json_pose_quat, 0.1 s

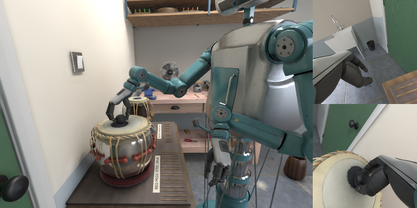R 581 -24 279, 1 1 -100, 92 38 1, 41, tips 13 17 124, 21 74 125, 3 73 125. L 269 238 140, 34 0 -94, 0 -100 0, 11, tips 15 -29 125, 15 -65 126, 6 -44 74. Base. Camera 482 638 526, -10 -96 -27, -99 11 -3
{"right": {"position": [0.581, -0.024, 0.279], "rotation": [0.000, 0.556, 0.831, 0.008], "gripper": 0.041, "thumb": [0.013, 0.017, 0.124], "index": [0.021, 0.074, 0.125], "middle": [0.003, 0.073, 0.125]}, "left": {"position": [0.269, 0.238, 0.140], "rotation": [0.000, 0.985, 0.000, 0.175], "gripper": 0.011, "thumb": [0.015, -0.029, 0.125], "index": [0.015, -0.065, 0.126], "middle": [0.006, -0.044, 0.074]}, "base": [0.000, 0.000, 0.000]}

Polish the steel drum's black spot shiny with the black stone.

{"right": {"position": [0.622, -0.012, 0.269], "rotation": [-0.002, 0.558, 0.830, 0.000], "gripper": 0.026, "thumb": [0.018, 0.058, 0.110], "index": [0.020, 0.048, 0.117], "middle": [0.005, 0.060, 0.120]}, "left": {"position": [0.271, 0.238, 0.139], "rotation": [0.000, 0.985, 0.000, 0.174], "gripper": 0.010, "middle": [0.006, -0.044, 0.075]}}
